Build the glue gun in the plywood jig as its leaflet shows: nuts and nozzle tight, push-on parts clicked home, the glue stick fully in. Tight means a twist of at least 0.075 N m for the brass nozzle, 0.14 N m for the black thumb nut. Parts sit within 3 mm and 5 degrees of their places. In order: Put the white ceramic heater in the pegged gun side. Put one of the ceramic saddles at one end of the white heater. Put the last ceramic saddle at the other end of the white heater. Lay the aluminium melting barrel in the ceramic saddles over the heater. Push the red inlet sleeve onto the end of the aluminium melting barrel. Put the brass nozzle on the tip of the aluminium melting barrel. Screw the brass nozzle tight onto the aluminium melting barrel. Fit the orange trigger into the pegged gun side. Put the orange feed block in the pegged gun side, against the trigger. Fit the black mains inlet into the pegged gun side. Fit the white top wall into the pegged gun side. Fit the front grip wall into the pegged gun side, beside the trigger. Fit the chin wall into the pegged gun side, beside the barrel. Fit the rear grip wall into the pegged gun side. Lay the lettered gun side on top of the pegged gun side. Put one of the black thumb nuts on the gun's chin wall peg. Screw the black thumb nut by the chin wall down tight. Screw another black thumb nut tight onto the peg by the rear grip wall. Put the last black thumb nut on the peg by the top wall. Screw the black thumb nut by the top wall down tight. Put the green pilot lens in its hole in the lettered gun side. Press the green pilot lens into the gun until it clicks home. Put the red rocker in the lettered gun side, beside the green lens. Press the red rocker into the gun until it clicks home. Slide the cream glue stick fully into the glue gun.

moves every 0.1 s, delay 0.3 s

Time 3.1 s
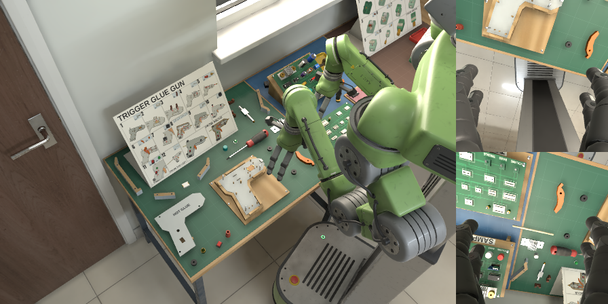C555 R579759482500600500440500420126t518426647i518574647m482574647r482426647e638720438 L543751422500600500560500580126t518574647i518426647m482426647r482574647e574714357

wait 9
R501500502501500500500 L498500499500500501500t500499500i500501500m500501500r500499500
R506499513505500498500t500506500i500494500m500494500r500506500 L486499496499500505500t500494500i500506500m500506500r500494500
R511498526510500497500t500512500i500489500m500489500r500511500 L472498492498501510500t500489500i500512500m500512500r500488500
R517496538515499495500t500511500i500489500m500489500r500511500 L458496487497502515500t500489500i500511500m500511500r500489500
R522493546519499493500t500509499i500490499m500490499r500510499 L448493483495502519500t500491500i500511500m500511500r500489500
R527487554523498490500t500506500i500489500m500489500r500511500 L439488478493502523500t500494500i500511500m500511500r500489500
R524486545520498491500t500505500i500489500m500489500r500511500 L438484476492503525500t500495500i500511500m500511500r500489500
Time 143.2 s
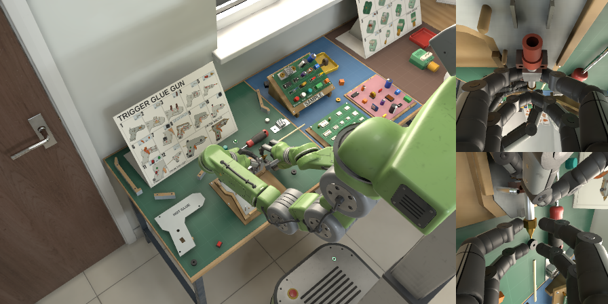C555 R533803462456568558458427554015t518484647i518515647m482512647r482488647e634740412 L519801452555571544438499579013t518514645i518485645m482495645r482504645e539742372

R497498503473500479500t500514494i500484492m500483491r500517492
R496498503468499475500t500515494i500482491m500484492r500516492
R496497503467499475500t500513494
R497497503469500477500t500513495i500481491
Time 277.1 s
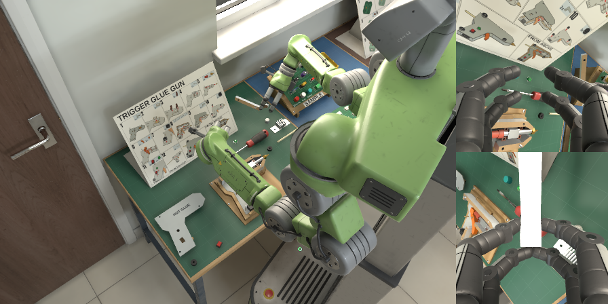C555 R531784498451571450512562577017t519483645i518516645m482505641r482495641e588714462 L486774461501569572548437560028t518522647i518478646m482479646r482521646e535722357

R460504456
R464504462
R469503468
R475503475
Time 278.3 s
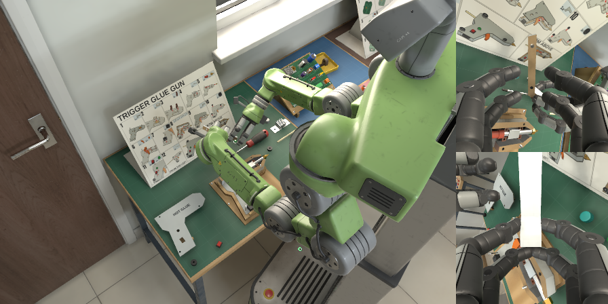C555 R503788467445560442500570572017t519483645i518516645m482505641r482495641e583719450 L486774461501569572548437560028t518522647i518478646m482479646r482521646e535722357

R500500499 L501514514t500496499i500506499m500506499r500494499
L501512512t500501501i500498501m500499501r500501501
L501509510t500499501i500501501m500500501r500499501
L501505506t500496501i500504501m500503501r500497501
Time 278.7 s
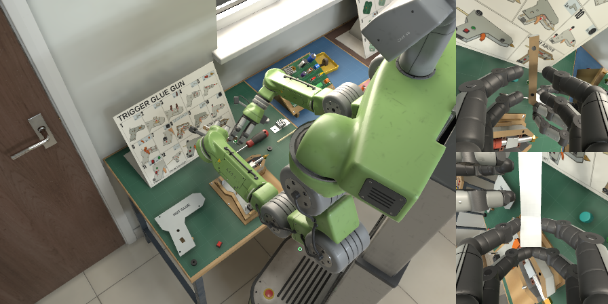C555 R503788467445560442499570572017t519483645i518516645m482505641r482495641e583719450 L486778465502570571548437561022t518519646i518481646m482481646r482519646e533723360

L501503502t500494500r500495500
Lt500494500i500506500m500505500r500495500
Lt500494500i500506500m500506500r500495500
Lt500497500i500504500m500505500r500495500
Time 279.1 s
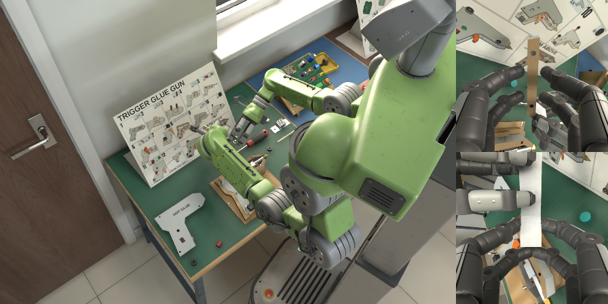C555 R503788467445560442499570572017t519483645i518516645m482505641r482495641e583719450 L486782469502570571548437561014t518515647i518485647m482484647r482515647e531724364

Lt500498499i500504498m500502499r500498499
Lt500491496i500513494m500511495r500489495
Lt500484493i500522489m500520490r500479490
Lt500480490i500528485m500526486r500474486
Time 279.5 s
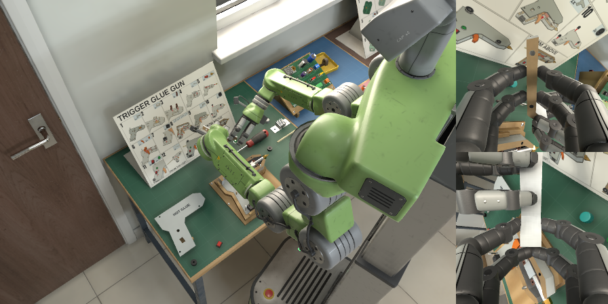C555 R503788467445560442499570572017t519483645i518516645m482505641r482495641e583719450 L486782469502570571548437561009t518512648i518487648m482487647r482513647e531724364

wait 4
L501499498
hold
hold
hold
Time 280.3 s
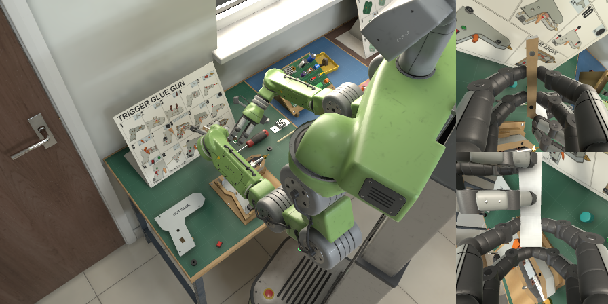C555 R503788467445559442499570572017t519482645i518516645m482505641r482495641e583719450 L486782469502570571548437561006t518510647i518488647m482489646r482511646e531724364

Rt500511496i500484494m500491496r500509496
Rt500499500i500499500m500499500r500501500
Ri500501500m500501500r500499500e500503500
Rt500499500i500501500m500501500r500499500
Rt500499500i500502500m500501500r500499500
Rt500498500i500502500m500502500r500498500 L500498499
Rt500493500i500507500m500512502r500488502
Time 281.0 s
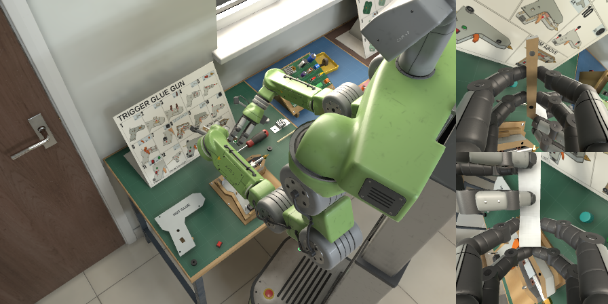C555 R503788467445559442499570572021t519480646i518517645m482507642r482493642e583719450 L486782469502570571548437561006t518510647i518488647m482489646r482511646e531724364

Rt500493501i500507501m500515504r500485504
Rt500496501i500506501m500514504r500486504
Rt499500500i500504501m500509502r500491502
Rm500505501r500495501
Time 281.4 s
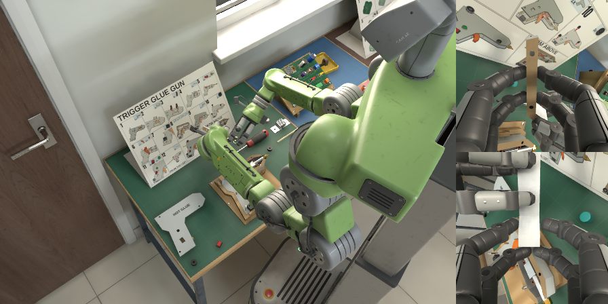C555 R503788467445559442499570572031t519474646i518522645m482514643r482486643e583720450 L486782469502570571548437561006t518510647i518488647m482489646r482511646e531724364

Rt500501500m500503501r500497501e500504500 Le499499501
hold
hold
R501499500m500501500r500499500
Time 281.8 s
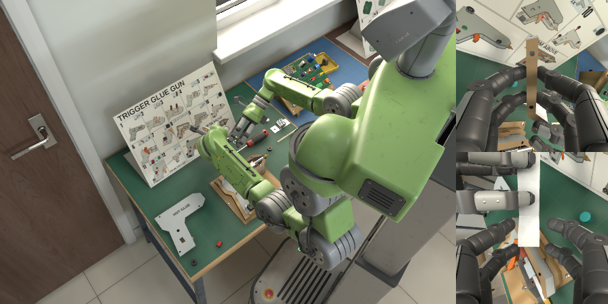C555 R503788467445560442499570572038t518473646i518526646m482525646r482475646e584720450 L486782469502570571548437561006t518510647i518488647m482489646r482511646e531724364

R501499500
R502498500
R503497501
R505495504
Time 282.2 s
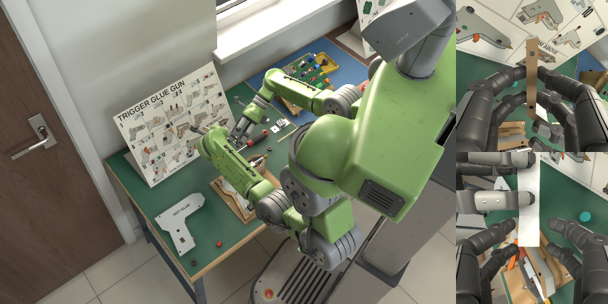C555 R503788467445559442499570572037t519473647i518527646m482527647r482473647e584721450 L486782469502570571548437561006t518510647i518488647m482489646r482511646e531724364

R507492506
R510489509
R513486512
R514484514
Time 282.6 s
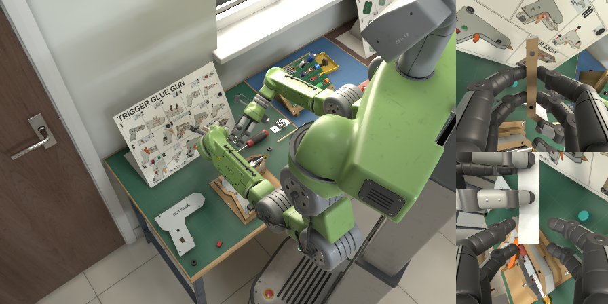C555 R504786469445560442499570572037t519473647i518527646m482527647r482473647e584720450 L486782469502570571548437561006t518510647i518488647m482489646r482511646e531724364

R514484514
R511488510
hold
hold
